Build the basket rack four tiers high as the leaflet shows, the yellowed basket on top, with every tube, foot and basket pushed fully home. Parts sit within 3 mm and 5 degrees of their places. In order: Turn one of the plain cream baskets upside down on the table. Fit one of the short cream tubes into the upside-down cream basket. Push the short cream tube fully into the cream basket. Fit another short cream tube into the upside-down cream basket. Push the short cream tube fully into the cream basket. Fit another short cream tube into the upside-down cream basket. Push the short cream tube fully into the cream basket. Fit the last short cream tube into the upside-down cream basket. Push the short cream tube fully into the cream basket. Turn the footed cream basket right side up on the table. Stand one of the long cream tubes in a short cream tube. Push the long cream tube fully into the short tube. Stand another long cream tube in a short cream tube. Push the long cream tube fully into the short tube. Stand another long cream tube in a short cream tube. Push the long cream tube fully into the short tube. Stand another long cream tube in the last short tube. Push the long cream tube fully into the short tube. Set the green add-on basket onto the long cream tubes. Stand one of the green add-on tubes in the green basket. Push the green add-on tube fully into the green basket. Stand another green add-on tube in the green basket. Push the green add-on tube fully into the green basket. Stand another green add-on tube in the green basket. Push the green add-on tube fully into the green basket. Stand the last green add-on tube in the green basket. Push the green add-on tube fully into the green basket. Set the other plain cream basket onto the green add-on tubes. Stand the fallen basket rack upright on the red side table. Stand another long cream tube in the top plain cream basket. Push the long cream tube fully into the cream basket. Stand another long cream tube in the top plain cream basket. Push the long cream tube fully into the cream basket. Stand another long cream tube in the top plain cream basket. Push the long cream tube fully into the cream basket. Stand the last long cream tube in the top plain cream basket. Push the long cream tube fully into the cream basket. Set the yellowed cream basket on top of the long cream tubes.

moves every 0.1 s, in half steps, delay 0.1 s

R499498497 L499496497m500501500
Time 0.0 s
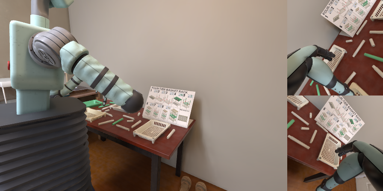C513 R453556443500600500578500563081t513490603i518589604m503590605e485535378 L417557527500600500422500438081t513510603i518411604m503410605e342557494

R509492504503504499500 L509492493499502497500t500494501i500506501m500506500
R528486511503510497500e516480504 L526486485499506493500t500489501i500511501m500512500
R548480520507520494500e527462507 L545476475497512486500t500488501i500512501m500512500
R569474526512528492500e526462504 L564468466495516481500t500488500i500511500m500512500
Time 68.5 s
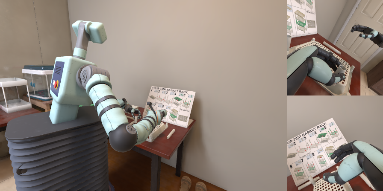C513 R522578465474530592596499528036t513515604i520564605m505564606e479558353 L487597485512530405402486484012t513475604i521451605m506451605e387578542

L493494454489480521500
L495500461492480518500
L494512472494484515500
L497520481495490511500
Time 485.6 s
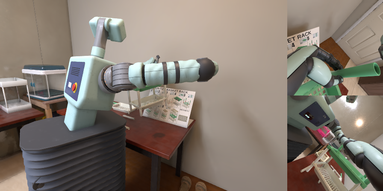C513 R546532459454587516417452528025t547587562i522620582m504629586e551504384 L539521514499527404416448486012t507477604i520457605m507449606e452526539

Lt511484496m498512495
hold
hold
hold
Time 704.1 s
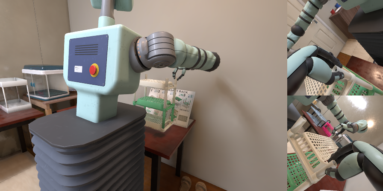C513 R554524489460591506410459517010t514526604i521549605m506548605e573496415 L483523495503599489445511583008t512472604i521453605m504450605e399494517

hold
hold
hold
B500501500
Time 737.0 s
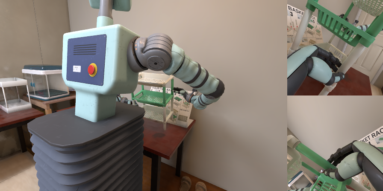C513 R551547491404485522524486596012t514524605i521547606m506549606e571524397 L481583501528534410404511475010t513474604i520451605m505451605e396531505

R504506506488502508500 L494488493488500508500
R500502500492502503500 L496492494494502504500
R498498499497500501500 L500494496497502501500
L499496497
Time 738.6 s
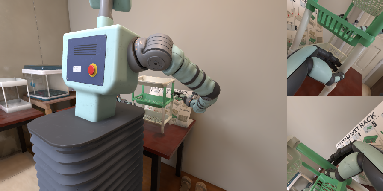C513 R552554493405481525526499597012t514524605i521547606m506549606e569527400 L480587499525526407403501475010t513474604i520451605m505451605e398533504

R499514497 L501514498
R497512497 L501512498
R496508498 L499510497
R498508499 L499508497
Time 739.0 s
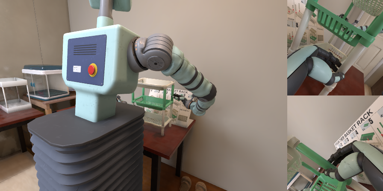C513 R552558493405481525526499597012t514524605i521547606m506549606e566529402 L480591499525526407403501475010t513474604i520451605m505452605e401535503

R498506499 L499506497
R497502497 L499502497
R497500497 L500500500
hold
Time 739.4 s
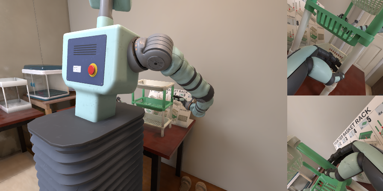C513 R552560493405481525526499597012t514524605i521548606m506549606e565531403 L480593499525526407403501475010t513474604i520450605m505451605e402537502

L499498497
hold
hold
R499496497
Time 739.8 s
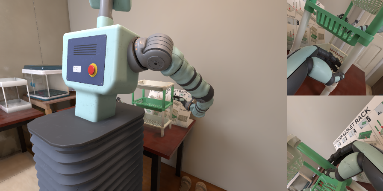C513 R552561493405481525526499597012t514524605i521548606m506549606e565531404 L480593499525526407403501475010t513474604i520450605m505451605e402537502

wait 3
Rt503520493i496487495m499494497
hold
hold
Ri498488495
hold
hold
Rt502510497i499494498m500497499 Lt501492498i499504499m500503499
Rt500499500i499500500m500499500 Lt500499500i500501500m500501500
Ri500501500m500501500 Lt500501500i500499500m500499500
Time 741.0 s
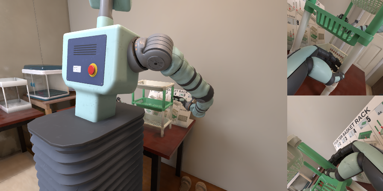C513 R552561493405481525526499597012t514524605i519548606m506549606e565531404 L480593499525526407403501475010t513474604i520450605m505451605e402537502

Rt500499500i500502500m500502500 Lt500501500i500498500m500498500
Rt501499500i500502500m500503500 Lt500501500i500498500m500497500
Rt501498500i500503500m500503500 L500496496t500502500i500497500m500497500
Rt500493500i500511500m500510500 Lt500509500i500491500m500490500
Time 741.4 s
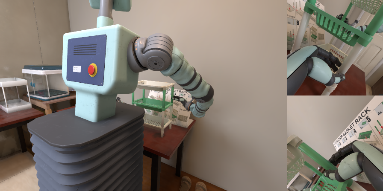C513 R552561493405481525526499597017t514521605i519551606m506552606e565531404 L480593499525526407403501475015t512476605i520448606m505449605e402537502

Rt499489499i500514499m500514499 Lt500513500i500488500m500487500
Rt499493499i501511499m499511499 Lt500509500m500489500
Rt499498500 Lt500503500
hold
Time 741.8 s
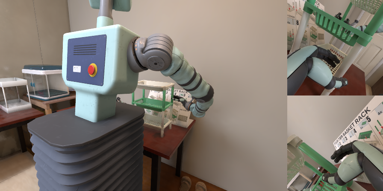C513 R552561493405481525526499597039t513513604i519564605m506564605e565531404 L480593499525526407403501475038t512487605i520436606m506436605e402537502

hold
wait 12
R509496495 L495494511
R531498489 L491492531
R547502485 L487492547
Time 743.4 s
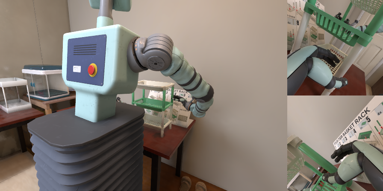C513 R553561493405481525526499597039t513513605i520565605m505565605e564531404 L480593500525526407403501475038t512486605i521435606m506435605e403537502

R554504484 L487492553
R540500486 L490492541
R516496492 L493494517
hold
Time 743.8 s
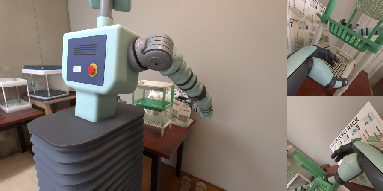C513 R564562490405481525526499597039t513514605i520565605m505565605e559532412 L477592511525526407403501475038t512486605i521435606m506435605e410536503

hold
hold
hold
R495494496
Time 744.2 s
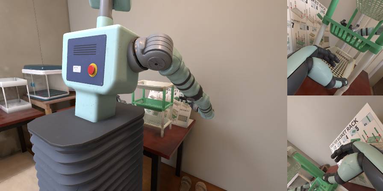C513 R565562490405481525526499597039t513514605i520565605m505565605e557532414 L477592511525526407403501475038t512486605i521435606m506435605e410536503

hold
R496492494
hold
hold
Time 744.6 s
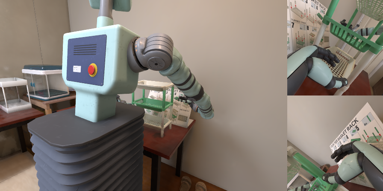C513 R564562490405481525526499597039t513514605i520565605m505565605e558532413 L477592511525526407403501475038t512486605i521435606m506435605e410536503

hold
R497480497503496493500t500505500i500498500m500498500 L495486502504496495500t500495500i499504500m500503500
R501462498506492485500t500507500i500496500m500495500 L491474507510490491500t500493500i499506500m500505500
R503444499509488478500i500496500 L485462509518486488500i500506500m500505500
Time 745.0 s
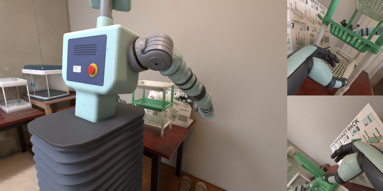C513 R564561490404482524524497597038t513514605i520565605m505565605e560531412 L477591512526527407404503474037t512485605i520436606m506436605e408535504

R501434498511486472500t500505500i500495500m500495500 L482452512522482483500t500495500i500506500m500505500
R498432499514486471500t500504500i500496500m500496500 L481450514523478481500t500495500i500506500m500505500
R498434499514486471500t500504500i500496500m500496500 L484450513522476483500t500495500i500506500m500505500
R494440500514484471500t500504500i500496500m500496500 L486450512521476485500t500496500i500506500m500505500
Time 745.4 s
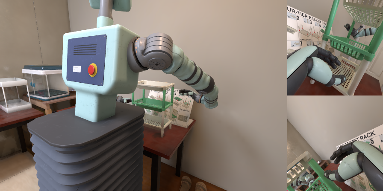C513 R565549490401500513513485598025t513522605i520559605m505559605e568521409 L474583515541537417409518463022t513478605i520444606m505442605e391530504

R492444499514484471500t500504500i500496500m500496500 L487452510521476485500t500495500i500507500m500505500
R490446498516484472500t500505500i500496500m500496500 L490450509521472487500t500495500i500507500m500505500
R488450497517484470500t500505500i500496500m500496500 L490448509518470488500t500495500i500507500m500505500
R486454497517486470500t500505500i500496500m500496500 L492450508516470492500t500495500i500506499m500505500
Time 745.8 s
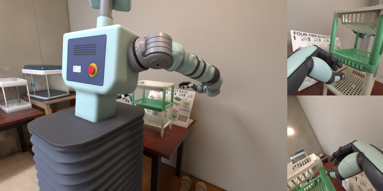C513 R564537490402521503497473596015t513526605i520554605m505554605e572510410 L472573518560545434420535450010t513472605i520452606m505448605e375527500

R486456497516486472500t500505500i500495500m500495500 L495448507516468493500t500495500i500505499m500505500
R484460496516484472500t500505500i500495500m500495500 L498446506514468497500t500495500m500505500
R483464495518484473500t500505500i500495500m500495500 L500446504511468500500t500495500m500505500
R483466495518484473500t499505500i500495500m500495500 L503444503507466503500t501492497i499504498m500504498
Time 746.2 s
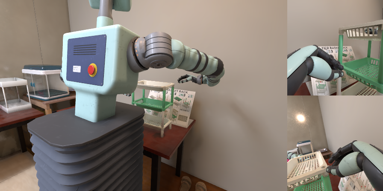C513 R561529490410542496479464591004t513532605i520549605m505549605e575502409 L471562521575549456435544438000t513467605i520458606m506454606e364524494

R480470496518484473500i500495500m500495500 L506440502508468508500t502482492i497508496m499508495
R478472495518484473500t500504498i500498499m500498499 L512440503505470513500t502482492i497508497m499508496
R478474495518484473500t501514494i498493497m500494497 L519440501502474520500t501490496i498505498m499504498
R477480497518484473500t502516493i498493497m500493496 L525440497501480524500t501498500i500502499m500501500
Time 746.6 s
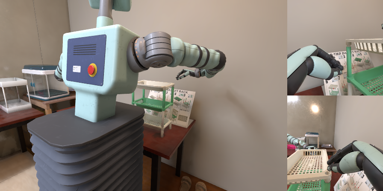C513 R557523489423563493458458580000t513536605i520544605m505544605e576493409 L473548523579558480450543425000t513462603i520458605m505458604e359517493

R475482498517484475500t501506498i499497499m500497499 L528442496499484528500t500499499m499500500
R472484499519484475500t500503500i500498500m499499500 L530448495500490532500i501500500
R470488499520484473500t500503499 L533452494501498535500
R468490498520484473500 L534456492501504535500i500499500m500501500
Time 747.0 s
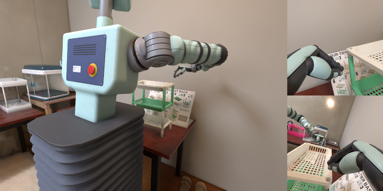C513 R552521490436577494442458570000t513538604i520544605m506543605e576489408 L479538523568572487450533420000t512465604i520460605m504457605e365503503

R468494500519484475500i499498499 L535460489503510536500m501501500
R465496501519482475500 L536464487505514535500
R462500502519482475500 L538468486507516531500
R462502504519482475500 L538472486507518529500
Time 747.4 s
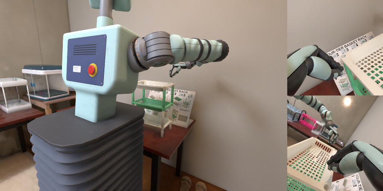C513 R546521490453588499426461555000t513538604i520544605m505544605e576484408 L486531521546588485438520424000t512465604i520460605m505458605e377489511

R459508505518482477500 L537474483509520530500
R462520504517486481500 L538478481513522527500
R468530504513488484500 L538482481513522525500
R477540503509492489500 L538484481514522523500i501499500
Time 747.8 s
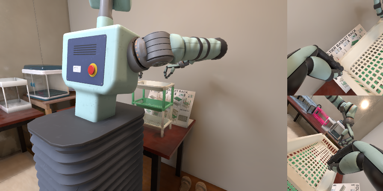C513 R538524492469595507414469540000t513538604i520544605m505544605e576483410 L494527518523596487424510436000t512465604i520460605m505458605e391483517

R485548500505496493500 L536490480515522521500t501497499e568480509
R493540497 L534502481514518519500
R497526497 L528514484514516514500
R498510499 L518530488510510508500m500501499
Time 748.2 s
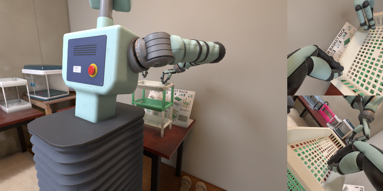C513 R535534493474596510410472535000t513538604i520544605m505544605e575487411 L501526515505600495414502449000t512465604i520460605m505458605e405480519

L508544492505506504500
L502538494
L501524498
L499512497
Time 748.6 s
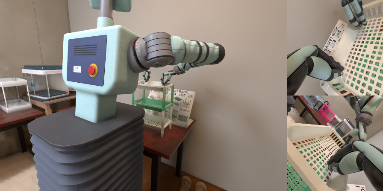C513 R535536493474596510410472535000t513538604i520544605m505544605e575488412 L504534513500600500411500455000t512465604i520461605m505458605e410484519

L499502497t500497499
hold
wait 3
R499498497
R500500500
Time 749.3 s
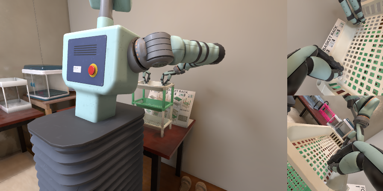C513 R535536493474596510410472535000t513538604i520544605m505544605e575488412 L504536513501600500411500455000t512465604i520461605m505458605e410485519

hold
R499498497501498498500
hold
hold
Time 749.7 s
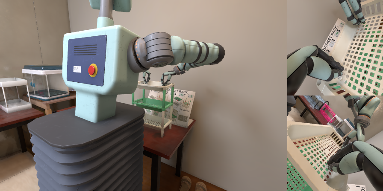C513 R535536493475596510410473534000t513538604i520544605m505544605e575488412 L504536513501600500411500455000t512465604i520461605m505458605e410485519

R498506499502502501500 L499506497502500501500
R498514499 L497516497
R497514497 L496518498i500498501
R499514497 L498514499
